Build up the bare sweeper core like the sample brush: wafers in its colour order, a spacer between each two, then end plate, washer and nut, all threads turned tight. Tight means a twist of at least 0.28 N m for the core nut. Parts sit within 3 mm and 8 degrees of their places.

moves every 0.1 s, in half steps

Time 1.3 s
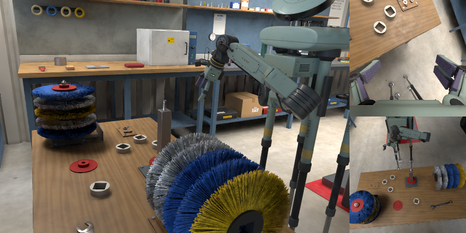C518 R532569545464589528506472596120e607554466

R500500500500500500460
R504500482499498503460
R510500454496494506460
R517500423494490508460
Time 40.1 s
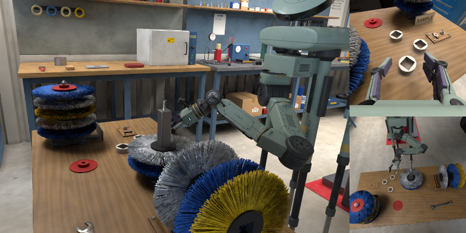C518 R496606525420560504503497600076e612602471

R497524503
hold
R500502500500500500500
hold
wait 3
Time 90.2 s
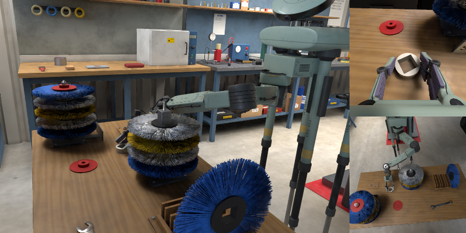C518 R453619514430560461452500588058e563556483

R500474500
R502446499e509462501
R508418497500504500500e524444496
R514404497500508500500e537438492
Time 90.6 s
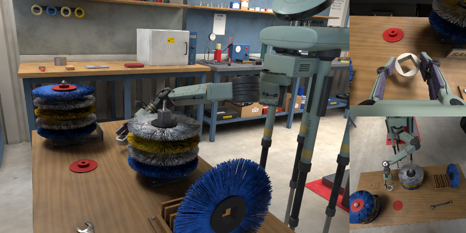C518 R454607514429560463453500588058e565550483

R522396491500512500500e553438487
R528396489500516500500e562460477
R534396480500518500500e570478470
R535398473500518500500e573498465
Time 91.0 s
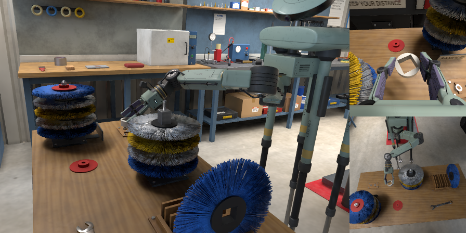C518 R460586511426560471463500593058e577541478

R541400465500518500500e577506466
R546406460500518500500e581498471
R549412452500518500500
R550416448500518500500
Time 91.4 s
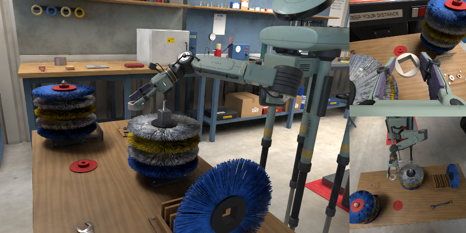C518 R470566503422560480476500597058e594539472

R554424440500518500500
R554430436500518500500
R559438430500518500500
R560442427500518500500
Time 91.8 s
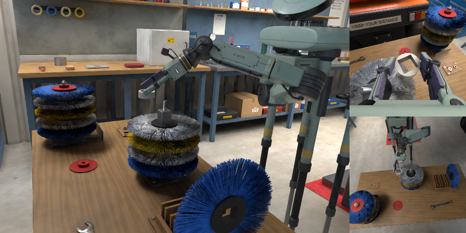C518 R481552490421560491489501599058e611540469

R562448420500516500500
R561456418502516499500
R560470421502514499500
R554484429500512500500
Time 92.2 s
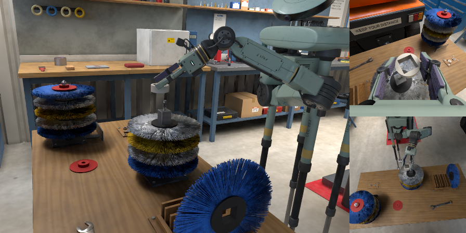C518 R494544474420560500500500600058e622546467

R535508453500508500500
R515528476500504500500
R502528493
hold
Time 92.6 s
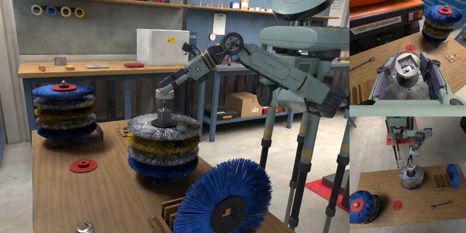C518 R497548469420560502502500600058e626552466

hold
hold
R500502500
hold
hold
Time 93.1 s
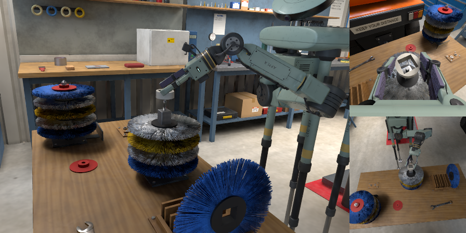C518 R497548469420560502502500600058e626552466

hold
R500520500
R502538499
R501548497
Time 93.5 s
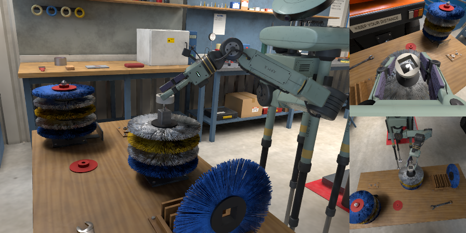C518 R497553469420560502502500600058e627554466

R500546500500502500500
R500544500
R500544500
R502546499
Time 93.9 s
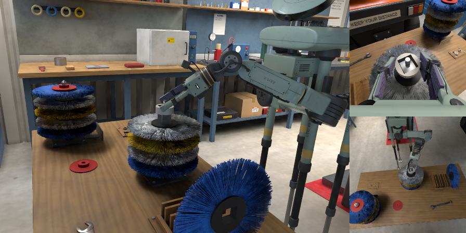C518 R497562469420560502503500600058e629560466

R502550499
R500540500
R500528500
R500514500
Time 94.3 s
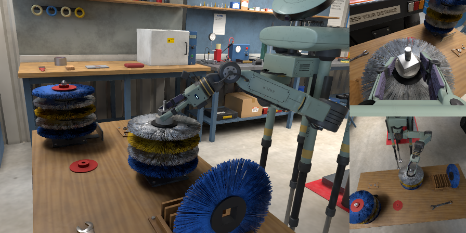C518 R497570469420560502503500600058e631564466

hold
hold
R500500500500500500515
hold
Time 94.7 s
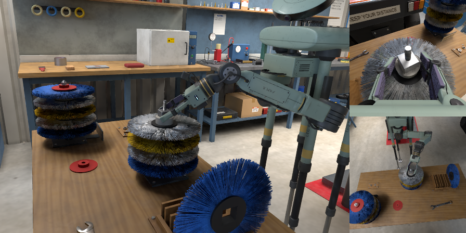C518 R497570469420560502503500600062e631565466

hold
hold
R503498501
R517488501
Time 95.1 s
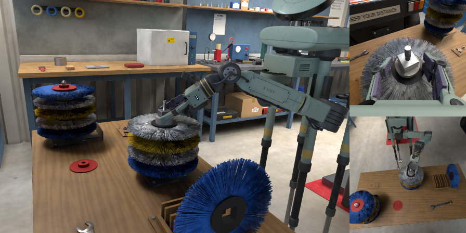C518 R498570469420560502503500600073e631565466

R534476499
R552468498
R561468499
R559472499
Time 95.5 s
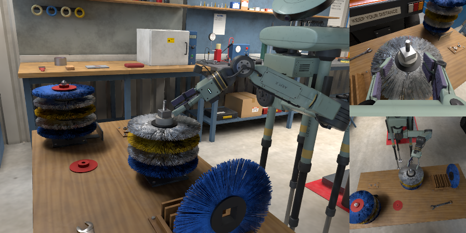C518 R508563469420560502503500600073e639564467

R548478499
R527488499
hold
hold
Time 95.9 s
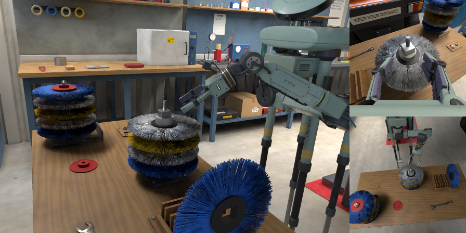C518 R513561469420560502503500600073e644564469

hold
hold
R518488479500492500461
R538476456501486502500
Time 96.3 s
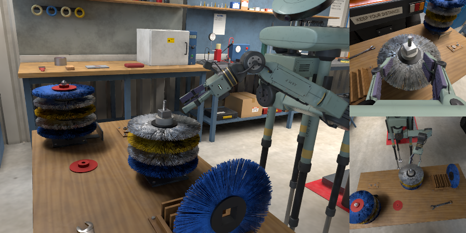C518 R515560466420560499499500600071e645563469

R558470432499480503500
R566476419499478503500
R571484409499478503500
R573494402499478503500
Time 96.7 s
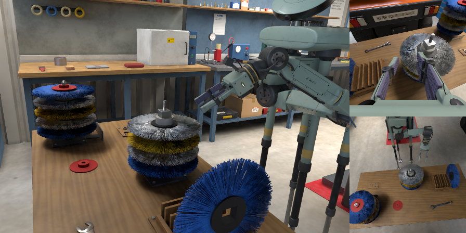C518 R529555449420558487485501599040e654563473

R572502400499480503500
R569508403499482503500
R570512401499482503500
R567516404501484502500
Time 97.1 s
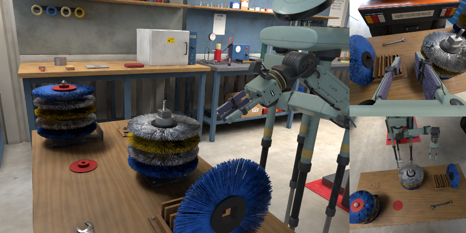C518 R543557429421556477472501596034e662568476

R567522402501484502500
R565524403499484503500
R566528400499484503500
R565528403498486501500
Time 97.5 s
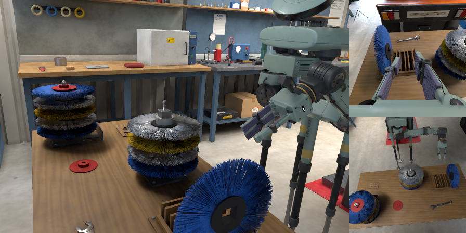C518 R556562408422555469463500593034e664572478

R563530403498488501500
R556534408498488501500
R524540420501490502500
R487542437
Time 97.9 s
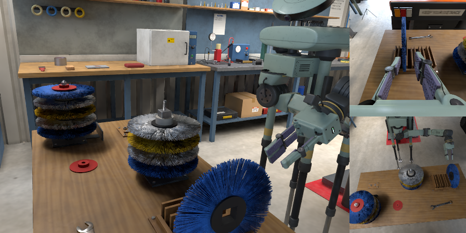C518 R565569390424554464456499590034e662575477

R459544453500496500500
R449542466
R450534477
R458528482
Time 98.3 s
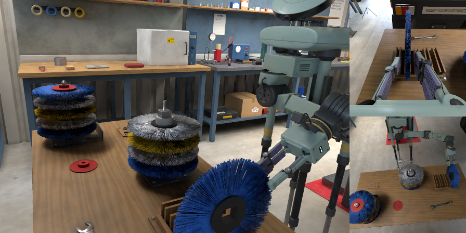C518 R555578384425554463456499590034e654578473

R475516489
hold
hold
hold
hold
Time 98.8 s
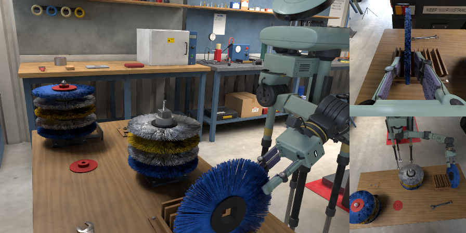C518 R553579383425554463455500589034e651578472

R500500500500500500466
hold
hold
hold
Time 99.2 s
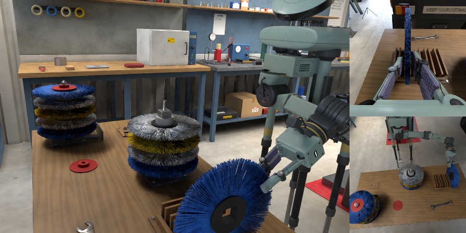C518 R553579383425554463455500589019e651578472

hold
hold
hold
hold
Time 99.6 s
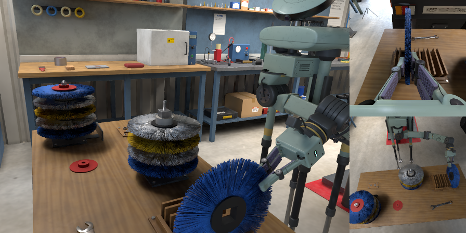C518 R553579383425554463455500589012e651578472

hold
hold
R498494501
R500470500
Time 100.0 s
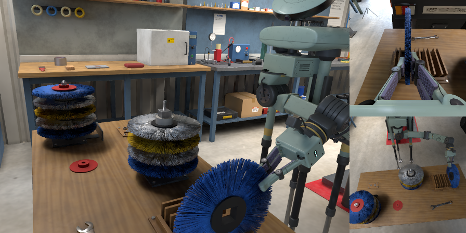C518 R553579383425555463455500589011e651578472

R500440500
R500410500
R500394500
R500384500502500506500
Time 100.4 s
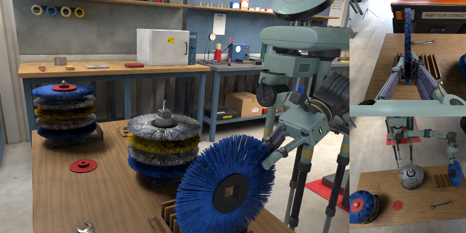C518 R553563383425555463456500590011e648568470

R501388502509500508500
R499414503519498513500
R496444506529498518500
R494468513534498520500
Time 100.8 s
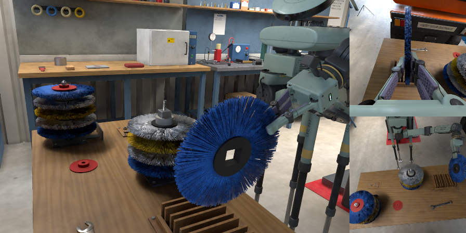C518 R553545383421554470456484588011e642557469

R491474524534500520500
R487480536534500518500
R483482544534500518500
R478484554534500520500
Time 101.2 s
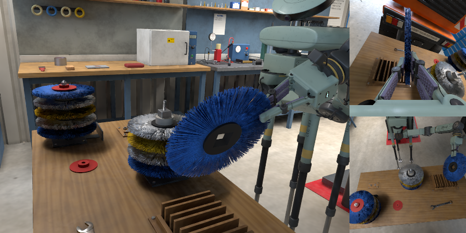C518 R550541390415549483459458581011e640557468

R477482563536500520500
R475486571536500520500
R471488579536500520500
R466490589536500520500
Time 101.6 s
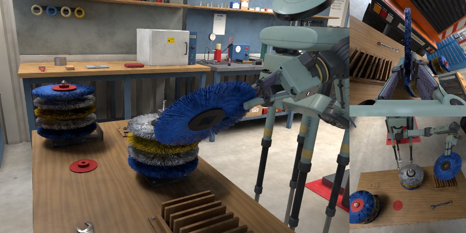C518 R545538404409541494466433566011e645563469

R463488597536502520500
R463490603536502520500
R463492603534502520500
R461492606536502520500
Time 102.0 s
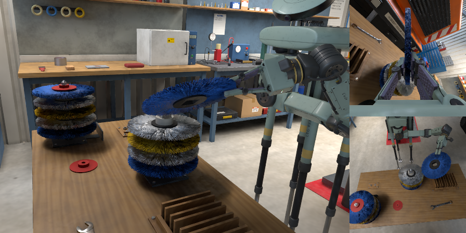C518 R537536425404529503476415547011e651572471

R460494608536502520500
R461498606536500520500
R461506604536502520500
R463518603536502520500
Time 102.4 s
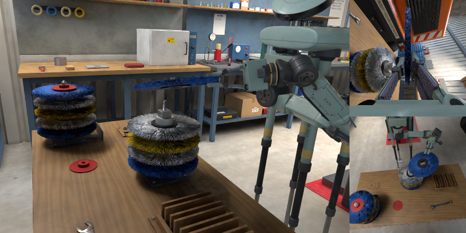C518 R529536447401514509488403523011e656580474

R463534599534502518500
R470554582526502515500
R477568563520502510500
R488566534513500506500
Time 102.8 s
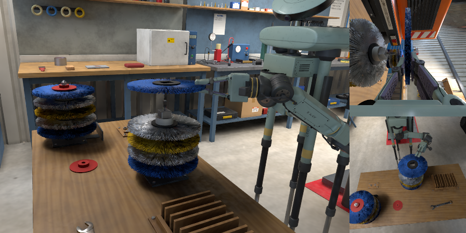C518 R523546464401502511498400503011e659590478

R495554516
R499530504
hold
hold
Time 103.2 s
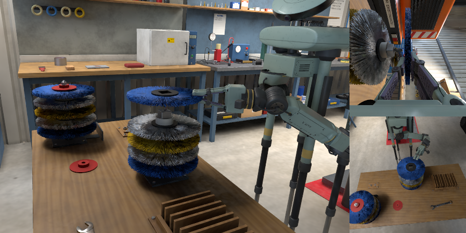C518 R522553466401501511499400501011e660595480

R500498500501500502500
hold
hold
hold
R500520500501502502500
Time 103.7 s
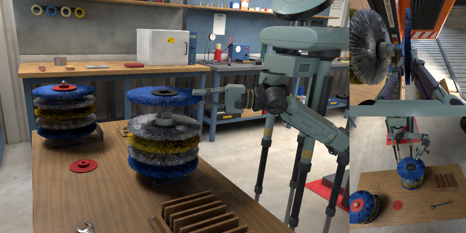C518 R522553466401501511499400500011e660595480

R500540500
R500550500e493552517
R500546500
R500542500
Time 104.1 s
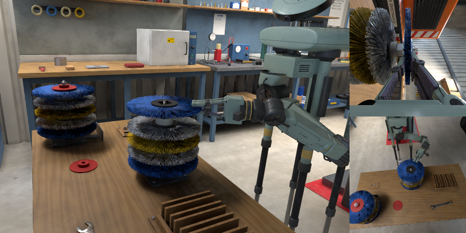C518 R522563466401500511500400500011e660604483

R502538499
R500534500
R500526500
R500514500
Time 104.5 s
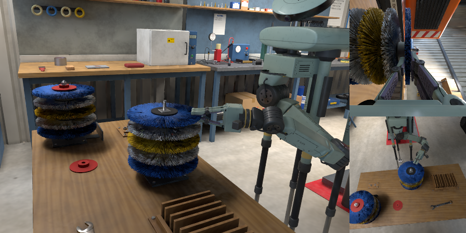C518 R523569466401500511500400500011e660609486

hold
hold
R500502500499500498516
hold
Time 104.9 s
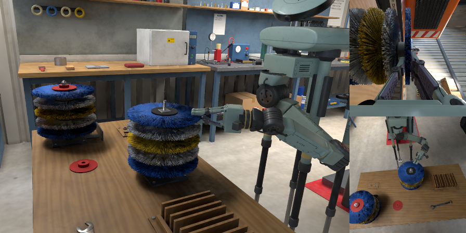C518 R523569466401500511500400500013e659610487

hold
hold
hold
hold
R504500499
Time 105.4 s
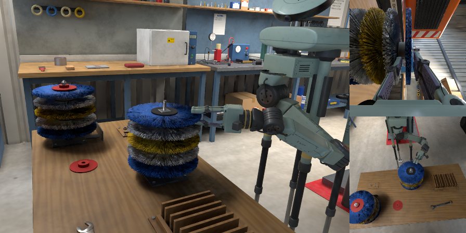C518 R523570466401500511500400500028e660610487

R522500497
R545498496
R561492494
R565482493
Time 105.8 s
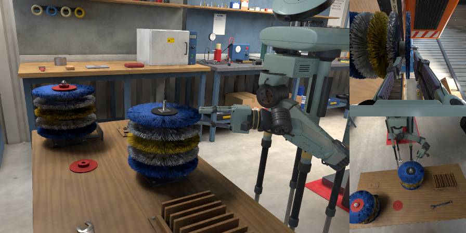C518 R530569465401500511500400500028e664612491

R547452495
R526422496
R510406499
R508406499
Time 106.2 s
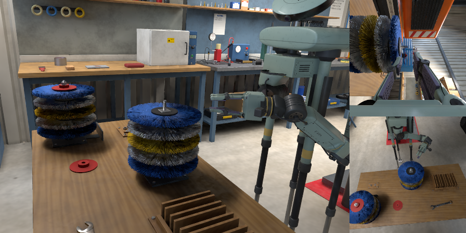C518 R537555464401501511500400500028e668604489

R507420502
R504438501
R502464499
hold
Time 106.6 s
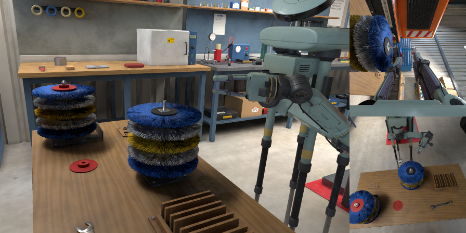C518 R538542465401501512499400500028e668594485

hold
hold
R500496500e496500501
R500482500e497486499
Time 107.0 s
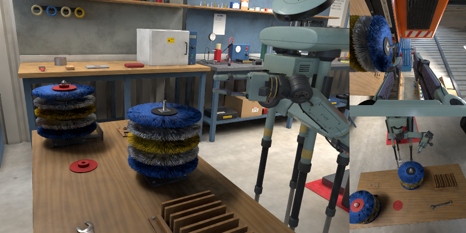C518 R538542464401500511500400500028e668594485

R501464502e497468499
R500456500e499456498
R500456500e500454500
R500472500e501468502
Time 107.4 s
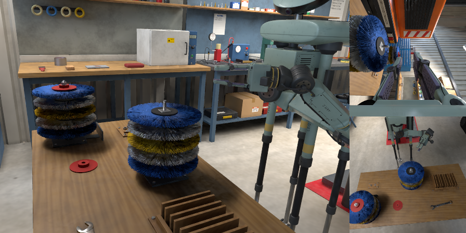C518 R539534465401500511500400500028e668586485

R500484500
hold
hold
hold
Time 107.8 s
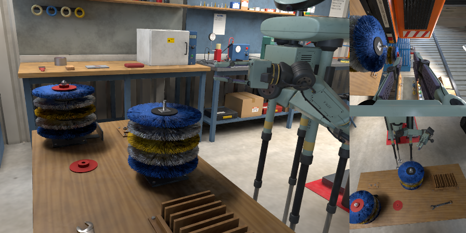C518 R539532465401500511500400500028e668584485

hold
R500500500 B501499500
B504495500
B508490500
B512485500
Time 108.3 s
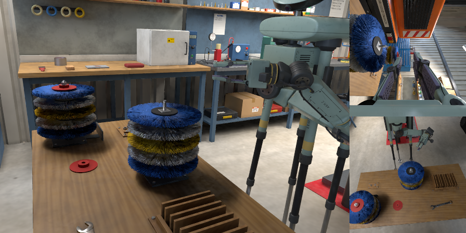C518 R537532466401500511500400500028e666584486

B516480500
B520476500
B524472500
B527468500
